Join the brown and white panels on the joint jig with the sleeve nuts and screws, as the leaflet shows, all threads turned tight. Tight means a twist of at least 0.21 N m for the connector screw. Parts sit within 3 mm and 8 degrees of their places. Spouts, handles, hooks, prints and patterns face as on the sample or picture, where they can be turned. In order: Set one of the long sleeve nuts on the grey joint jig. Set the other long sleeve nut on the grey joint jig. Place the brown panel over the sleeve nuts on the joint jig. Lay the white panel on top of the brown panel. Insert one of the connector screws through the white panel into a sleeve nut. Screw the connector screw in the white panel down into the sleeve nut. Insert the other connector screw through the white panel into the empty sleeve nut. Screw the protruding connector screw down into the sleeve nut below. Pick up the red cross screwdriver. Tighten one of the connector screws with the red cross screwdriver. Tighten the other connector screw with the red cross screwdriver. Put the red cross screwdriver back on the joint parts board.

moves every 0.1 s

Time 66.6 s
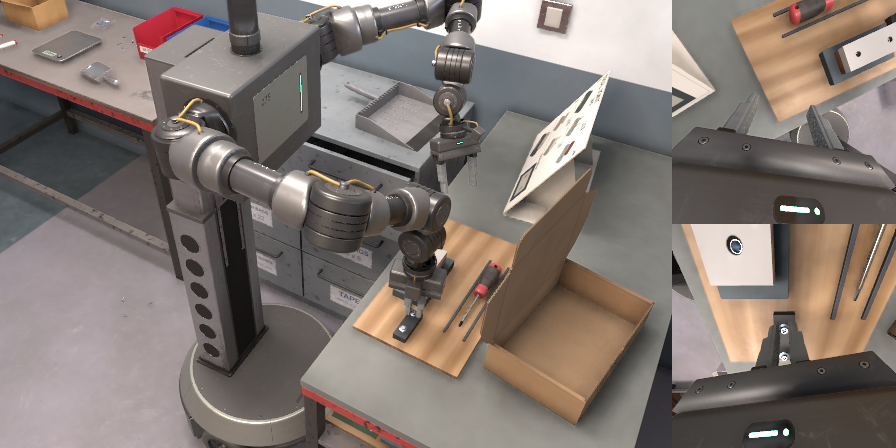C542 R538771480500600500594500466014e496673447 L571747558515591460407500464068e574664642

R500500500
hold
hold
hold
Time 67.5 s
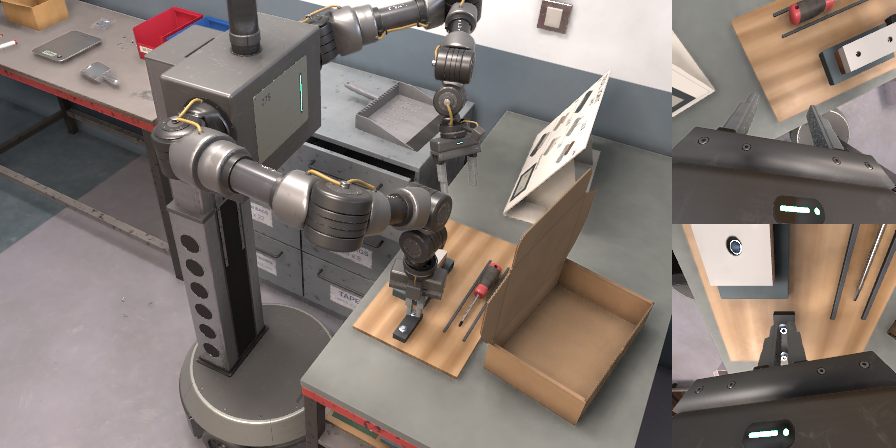C542 R538771480499600500594500466009e496673447 L571747558515591460407500464068e574664642

hold
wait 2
R500494500
R500487500500499500500
R500479500500496499500
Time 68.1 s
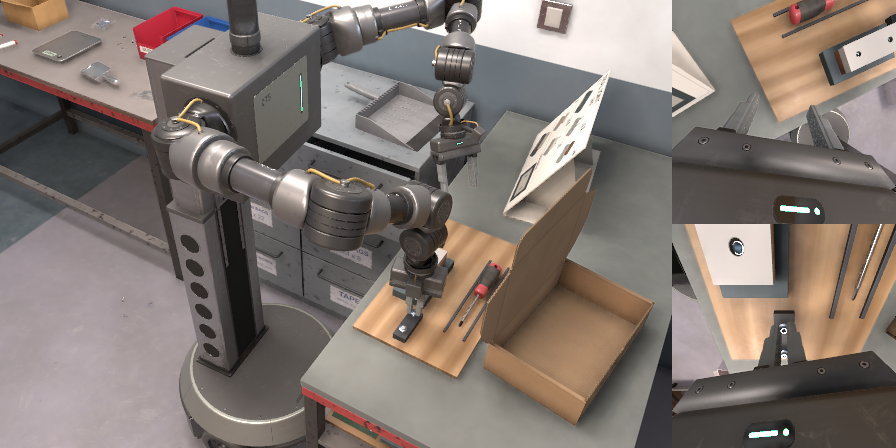C542 R538769481499600500594500467009e496672447 L571747558515591460407500464068e574664642

R499475500500492500500
R499472499500486500500
R500470500500481500500
R502473504500479500500
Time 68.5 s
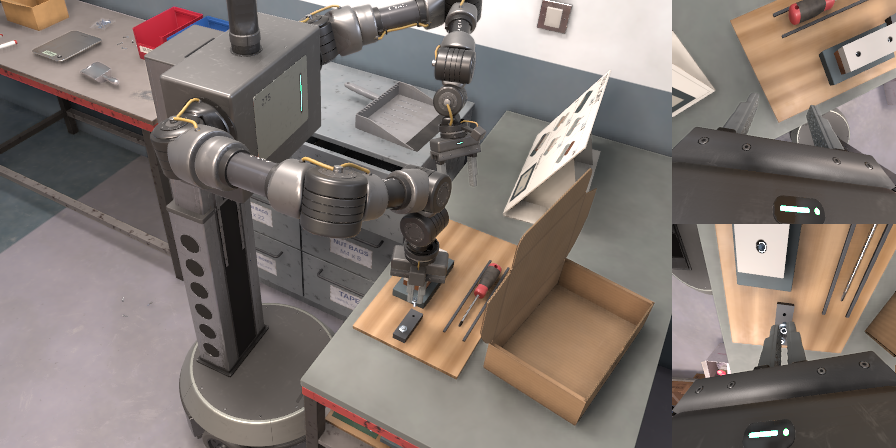C542 R538759480500600500598500482009e494664447 L571747558515591460407500464068e574664642

R503478509500479500500
R505487517500479500500
R508493524500478500500
R510498528500478500500
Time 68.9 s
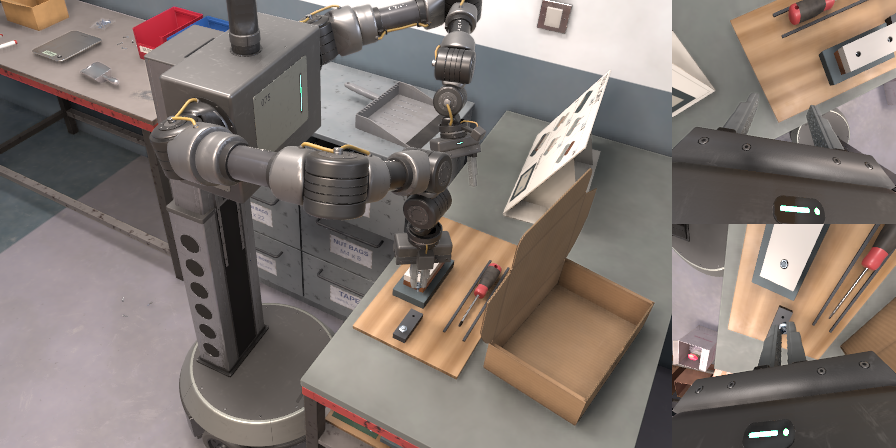C542 R539753486500600500599500511009e496659451 L571747558515591460407500464068e574664642

R510499529500479500500
R510500529500479500500
R510500530500479500500
R510499529500478500500
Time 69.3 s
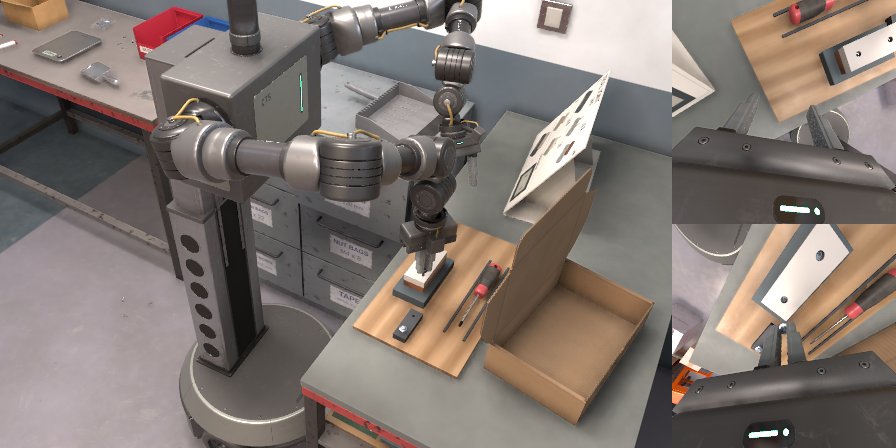C542 R543753497500600500593500538009e502658460 L571747558515591460407500464068e574664642

R510499529500479500500
R510499529500478500500
R510500530501479500500
R510500529501479499500
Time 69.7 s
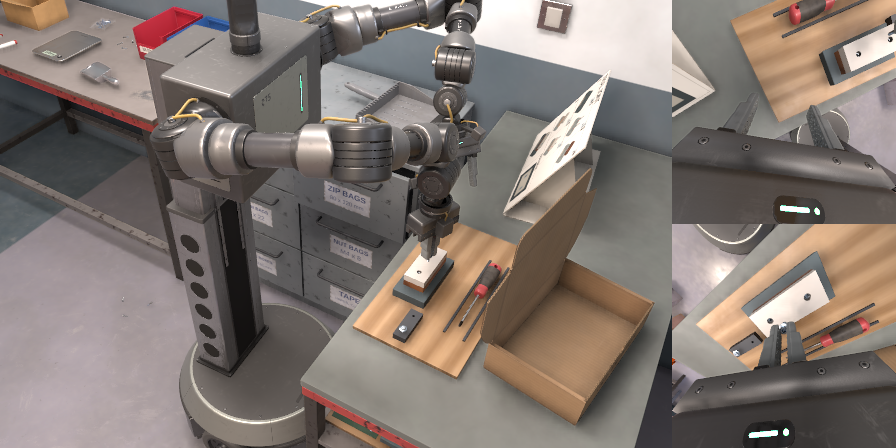C542 R547753508500600500578500562009e506657470 L571747558515591460407500464068e574664642

R509500527500480499500
R507502523500483500500
R506505518500487500500
R503509510500493500500
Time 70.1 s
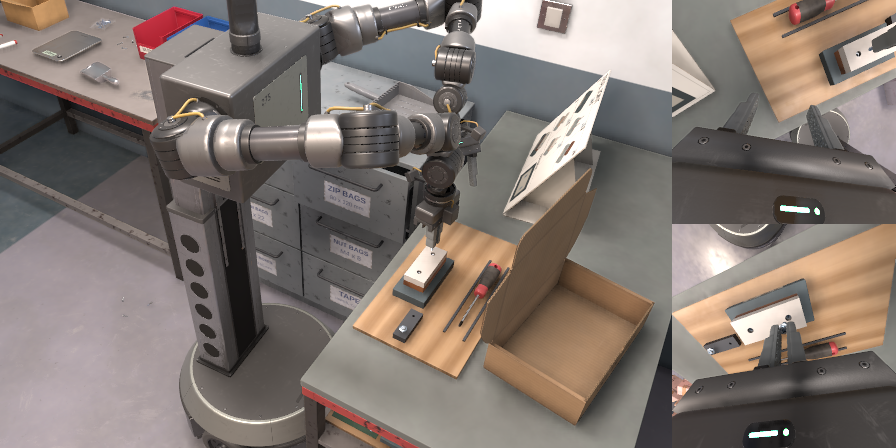C542 R550754517500600500562500579009e510657479 L571747558515591460407500464068e574664642

R501510504
R500508500
R500504499
hold
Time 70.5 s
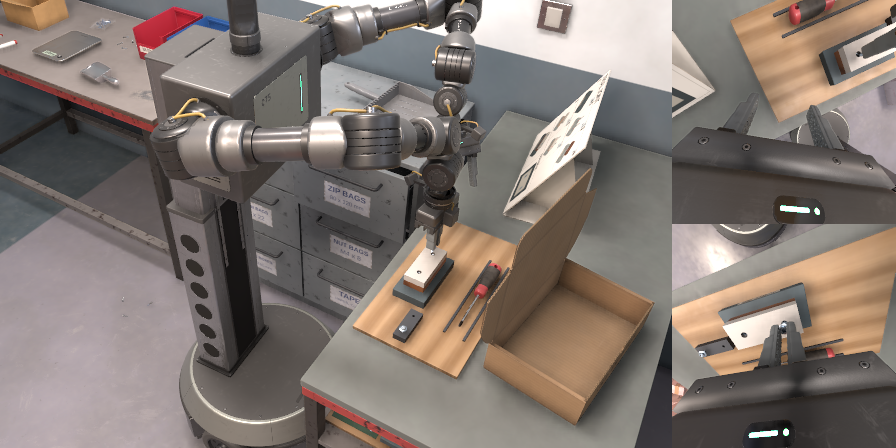C542 R551757518500600500560500580009e511659480 L571747558515591460407500464068e574664642

R500501500
hold
hold
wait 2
R501501499
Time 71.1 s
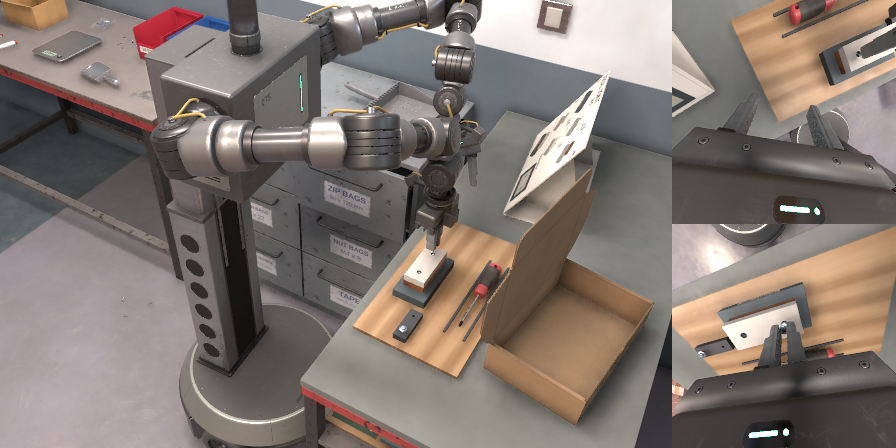C542 R551757518500600500560500580009e511659480 L571747558515591460407500464068e574664642

R502503499
R502505499
R501506500
R500506500
